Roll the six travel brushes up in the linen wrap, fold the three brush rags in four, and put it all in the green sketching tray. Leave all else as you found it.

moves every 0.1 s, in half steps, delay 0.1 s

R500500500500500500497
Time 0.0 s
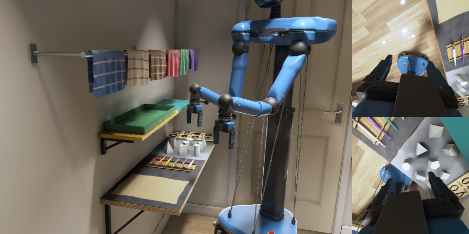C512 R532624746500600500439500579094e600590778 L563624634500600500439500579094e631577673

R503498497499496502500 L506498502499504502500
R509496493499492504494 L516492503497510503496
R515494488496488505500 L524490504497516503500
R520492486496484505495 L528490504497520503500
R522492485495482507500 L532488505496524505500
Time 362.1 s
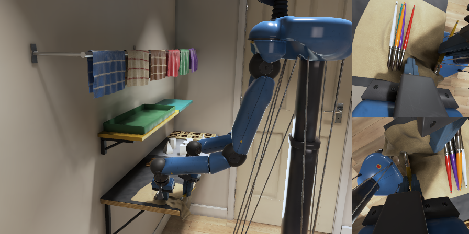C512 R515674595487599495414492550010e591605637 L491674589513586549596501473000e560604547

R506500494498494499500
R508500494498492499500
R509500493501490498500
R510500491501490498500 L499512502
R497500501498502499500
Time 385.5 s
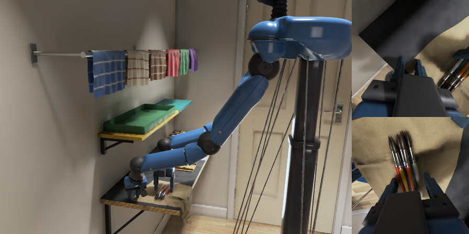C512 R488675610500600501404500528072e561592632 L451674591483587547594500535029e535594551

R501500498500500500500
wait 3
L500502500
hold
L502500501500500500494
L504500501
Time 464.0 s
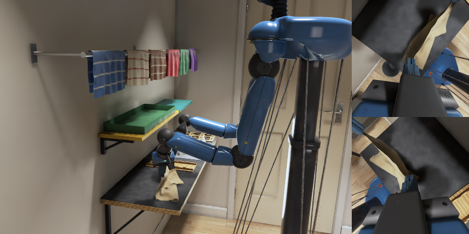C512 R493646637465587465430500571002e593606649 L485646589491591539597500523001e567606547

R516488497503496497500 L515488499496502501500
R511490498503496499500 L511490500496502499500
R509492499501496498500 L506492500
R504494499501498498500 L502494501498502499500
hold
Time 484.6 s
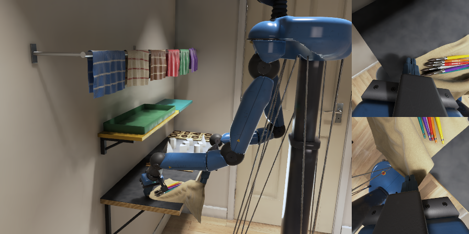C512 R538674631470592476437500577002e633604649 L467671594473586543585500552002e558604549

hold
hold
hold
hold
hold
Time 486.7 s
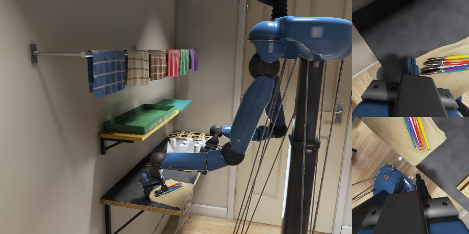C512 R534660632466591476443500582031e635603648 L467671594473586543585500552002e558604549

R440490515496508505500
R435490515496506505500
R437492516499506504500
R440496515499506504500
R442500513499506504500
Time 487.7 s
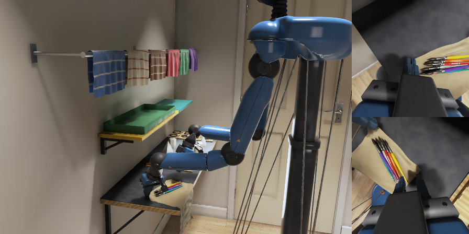C512 R501660639457588478454500589030e607607648 L467671594473586543585500552002e558604549

R447516505499506502500
R454514505499506502500
R464510504
R473508503499502502500
R484504503
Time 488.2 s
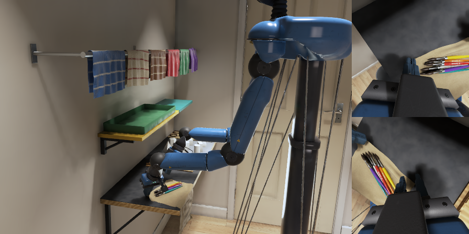C512 R488664641455587479458500591028e594606648 L467671594473586543585500552002e558604549

hold
hold
hold
hold
hold
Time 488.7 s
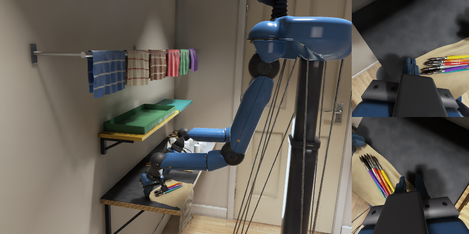C512 R486665641455587479458500591028e592606648 L467671594473586543585500552002e558604549

hold
hold
hold
hold
hold
R504500499501506496497
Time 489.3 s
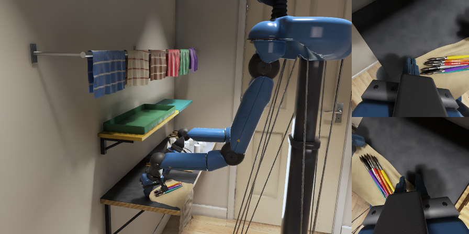C512 R486665641455587479458500591028e592606648 L467671594473586543585500552002e558604549

R508500501500514494496
R510500501498518493500
R512502502499518491500
R513502500500520489496
R515502501498524489496
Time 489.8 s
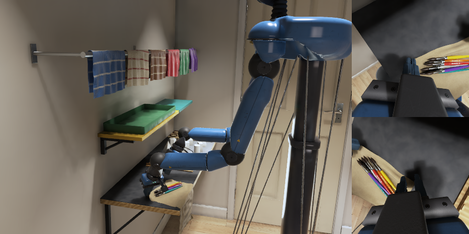C512 R489665641458590485472503596022e593606648 L467671594473586543585500552002e558604549

R516502502498526489500
R516500502498528487500
R516500502497530484500
R516502502497530484495
R518502502499532485500
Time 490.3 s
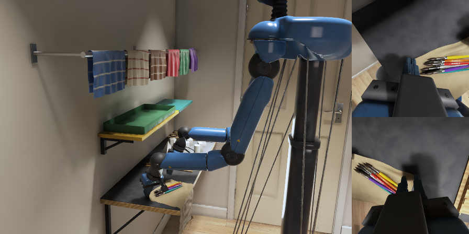C512 R493665642467594493499507600015e593606647 L467671594473586543585500552002e558604549

R519502500498532487500
R519500500496532486500
R521500501497532484496
R521502501497530484500
R519502500497530484500
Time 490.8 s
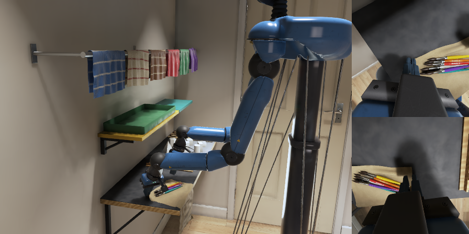C512 R499666642480598499531507595011e591605647 L467671594473586543585500552002e558604549

R520502499498528487500
R520502499498526489500
R520502499498526489500
R520500499498524489496
R518502498500520489500
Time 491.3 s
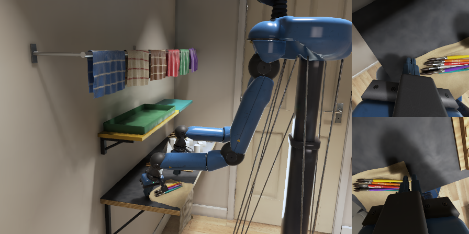C512 R504666642492600501555504583011e589605646 L467671594473586543585500552002e558604549

R518502498499516491500
R518502498498514493500
R516502497500512494500
R514502496499508496495
R514504496499504497500
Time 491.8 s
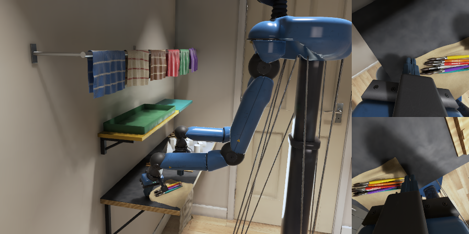C512 R509667641500600501567500574000e589605646 L467671594473586543585500552002e558604549

R514510496
R511518493
R509522493
R509522493
R506514496
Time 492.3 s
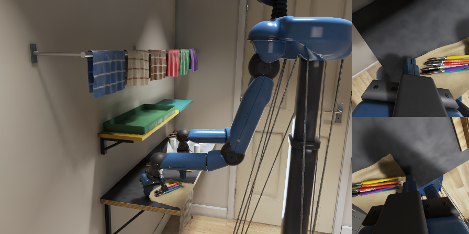C512 R512671640500600500568499574000e591605646 L467671594473586543585500552002e558604549

R503504499
hold
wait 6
R501506498
R501512496
R501512496499500502500
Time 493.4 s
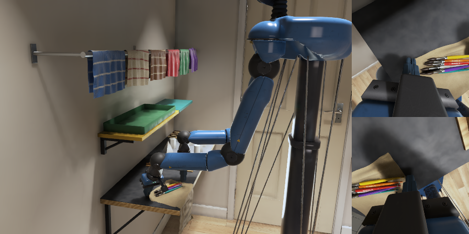C512 R512674639500600500568499574000e591605646 L467671594473586543585500552002e558604549

R501510498
R501506498
R497502497
R496500494
R496500494
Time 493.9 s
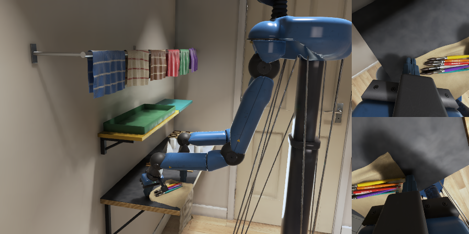C512 R512676638500600500568500574000e591605646 L467671594473586543585500552002e558604549

R494498492
R494498492
R494500494
R492500493
R493498491
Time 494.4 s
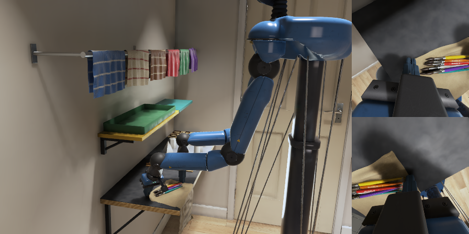C512 R511676636500600500568500574000e590605645 L467671594473586543585500552002e558604549

R494498492
R496500492
R494500492
R494500494
R496500494
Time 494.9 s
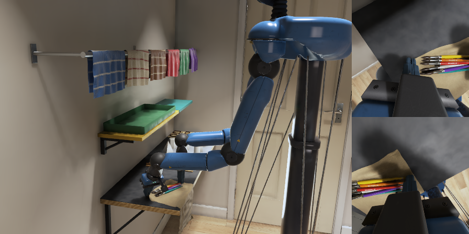C512 R509676634500600500568500574000e587604645 L467671594473586543585500552002e558604549

R496500494
R497498497
R500494500
R503490503
R503490503
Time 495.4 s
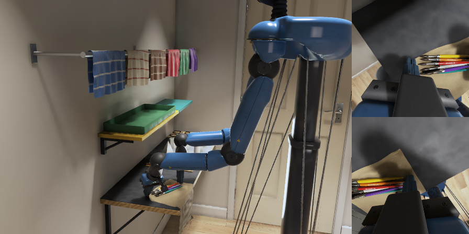C512 R508675633500600500568500574000e587604644 L467671594473586543585500552002e558604549

R503490503
hold
hold
hold
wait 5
R500486506
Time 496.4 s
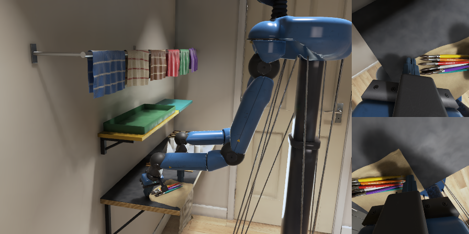C512 R509673634500600500568500574000e587604645 L467671594473586543585500552002e558604549

R496474511500500500510
R493480513500498500506
R490488509500494500508
R487492506503488503500
R485494507504484508509
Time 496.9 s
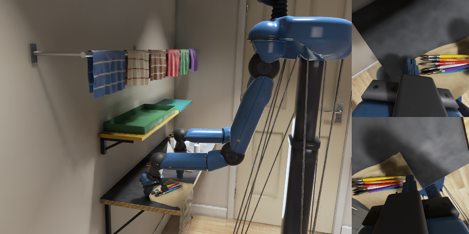C512 R507669636500600500566500575000e587604645 L467671594473586543585500552002e558604549

R483496507504478508500
R483496507504474508507
R483494507504470512500
R483496507506470513503
R481498506506468513500
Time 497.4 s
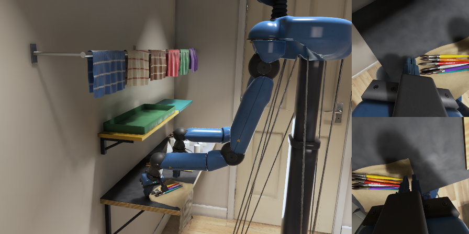C512 R503668638491600502548502588011e587604645 L467671594473586543585500552002e558604549

R483498507506468513503
R483498505506468513500
R483498505504468512503
R485496505504472512500
R488496504504474512500
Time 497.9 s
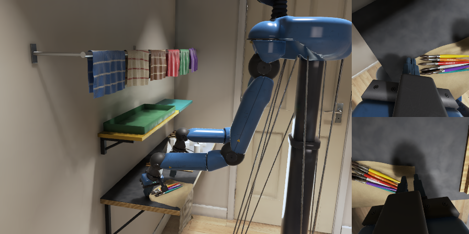C512 R497667639478598503518501598020e590605646 L467671594473586543585500552002e558604549

R489500502502474513500
R489502500502476513503
R489502500499476515500
R489502502498472516500
R489502500498472516500
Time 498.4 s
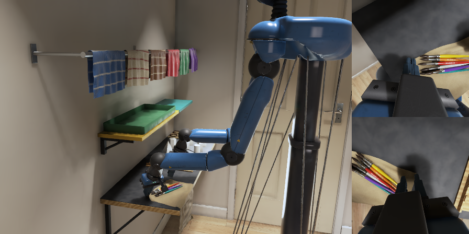C512 R494668640464593496490500600023e595606647 L467671594473586543585500552002e558604549

R490504499497474516503
R492506499495476513500
R494506500496480511500
R496506501497486509500
R498508499498492506500
